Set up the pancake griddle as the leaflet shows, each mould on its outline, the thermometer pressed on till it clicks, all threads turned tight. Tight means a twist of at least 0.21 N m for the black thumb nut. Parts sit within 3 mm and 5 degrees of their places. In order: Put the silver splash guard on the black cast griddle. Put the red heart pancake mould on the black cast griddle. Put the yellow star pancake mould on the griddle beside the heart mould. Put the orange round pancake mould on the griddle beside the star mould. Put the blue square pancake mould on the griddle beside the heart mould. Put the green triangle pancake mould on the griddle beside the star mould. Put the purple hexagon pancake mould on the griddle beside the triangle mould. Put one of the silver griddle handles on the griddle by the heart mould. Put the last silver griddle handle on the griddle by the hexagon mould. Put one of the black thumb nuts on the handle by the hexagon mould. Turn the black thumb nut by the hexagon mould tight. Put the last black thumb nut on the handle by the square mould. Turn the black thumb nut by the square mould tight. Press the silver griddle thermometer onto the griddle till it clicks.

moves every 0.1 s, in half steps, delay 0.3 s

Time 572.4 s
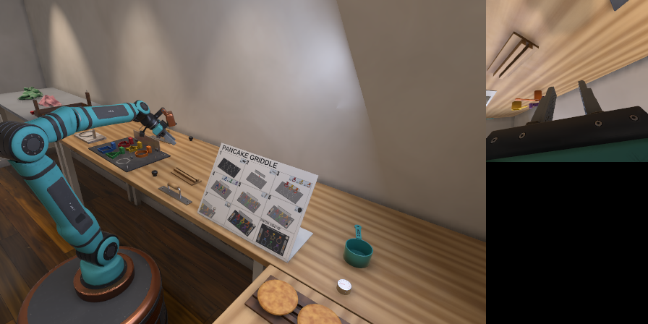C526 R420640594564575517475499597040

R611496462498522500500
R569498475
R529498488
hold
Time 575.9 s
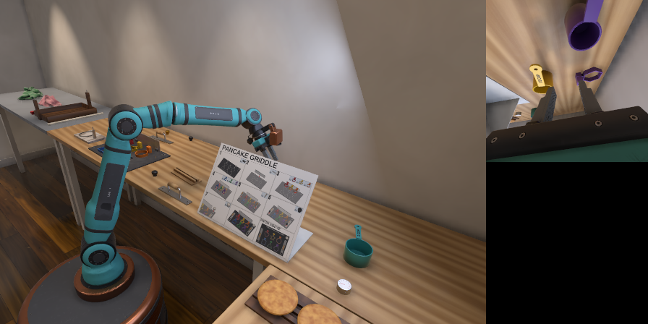C526 R546647554548581466558500581040

R573526471500514500500
R543530479
R517522486
hold
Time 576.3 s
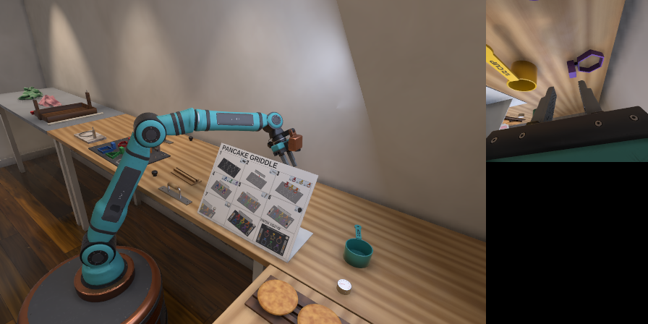C526 R566651547542581460569500573040

hold
hold
hold
hold
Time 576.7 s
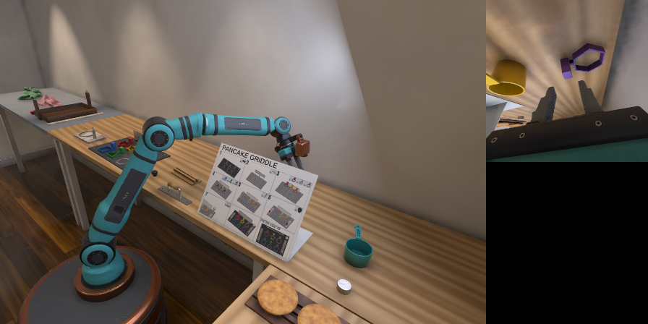C526 R570655545542581459570500571040

hold
R496494501
hold
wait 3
R504512496
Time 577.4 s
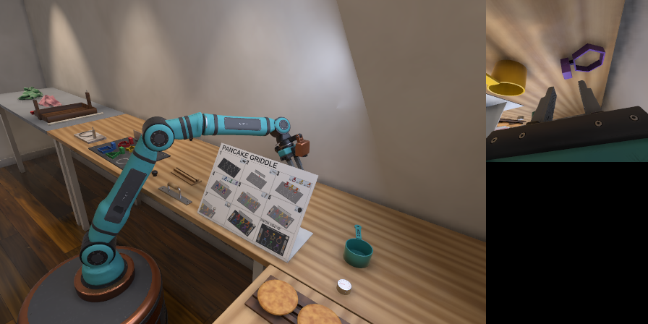C526 R569655545542581459570500571040

R511528492
R517544486
R519548485
R513542485
R510532487
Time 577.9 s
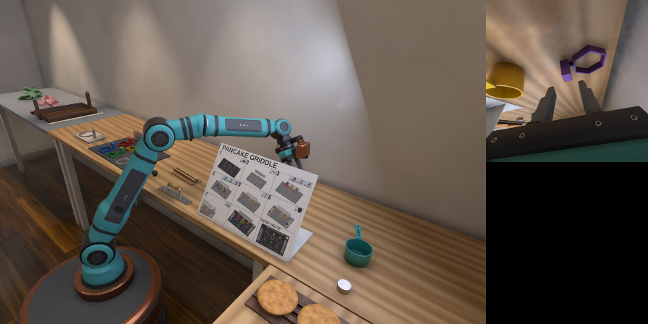C526 R571660544542581459570500571040

R507522490
R504516493
hold
hold
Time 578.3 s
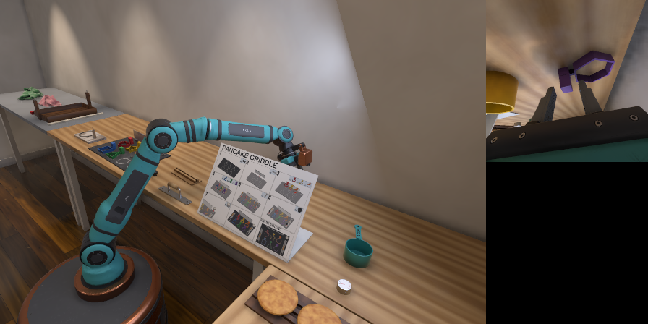C526 R574666542542581459570500571040

hold
hold
R497496500499502499460
hold
hold
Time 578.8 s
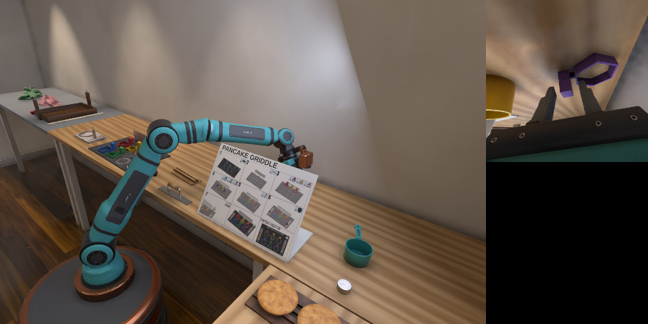C526 R574668542542581459570500571040

hold
R496482499500498500500
R493456501
R472432508501488499500
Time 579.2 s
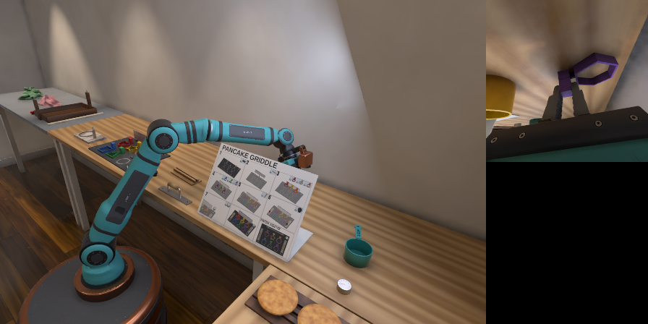C526 R574668542542581458571500571017

R440424522501474499500
R410428533500460500500
R395432542500452500500
R392438543500450500500
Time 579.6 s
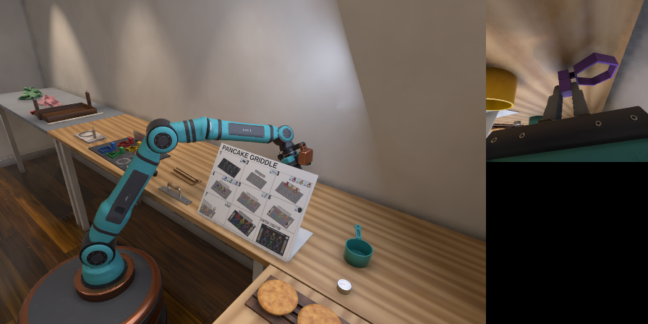C526 R572661543543581460568500573017

R392442543503450501500
R391442543503450501500
R390442543503450501500
R387444545500450500500
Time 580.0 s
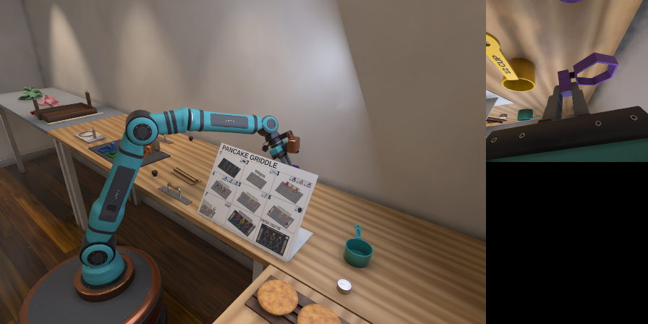C526 R555650549553580472546500589017

R386448545500450500500
R383454544500450500500
R381460544502450502500
R379466545502450502500
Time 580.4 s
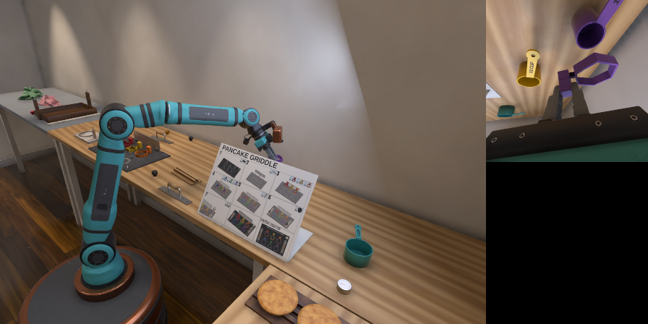C526 R537641557558581489518500598017

R378470546502450502500
R376476545502450500500
R374480544500450500500
R371486545500450500500
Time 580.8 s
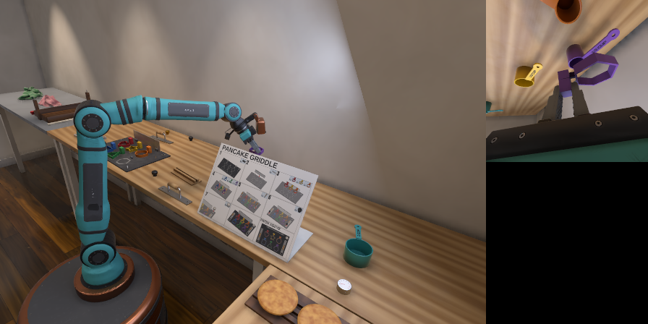C526 R517635564559581506489500599017

R370490544499450502500
R369496544501450503500
R367500544501450503500
R365506544502450501500
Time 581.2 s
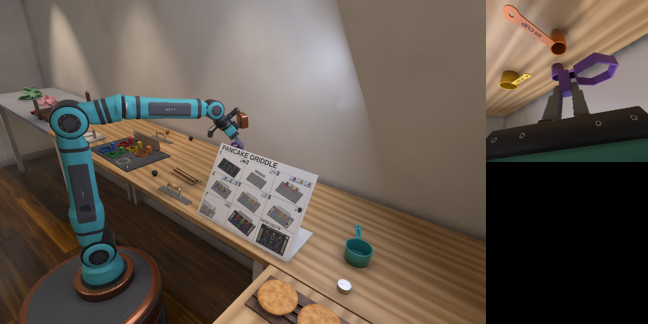C526 R496632572555580523461501592017

R363510544502450501500
R385510535502458501500
R428506521
R469502508500488503500
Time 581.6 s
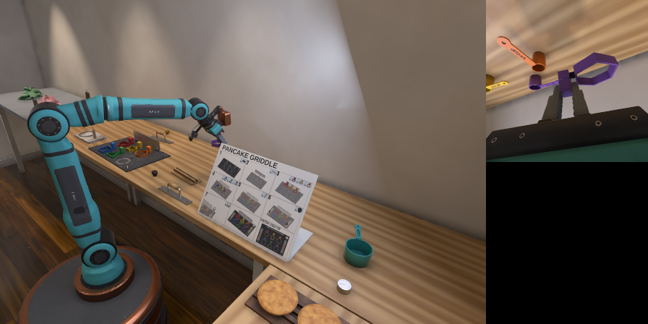C526 R474633579546581537436501577017

hold
hold
hold
R499496499
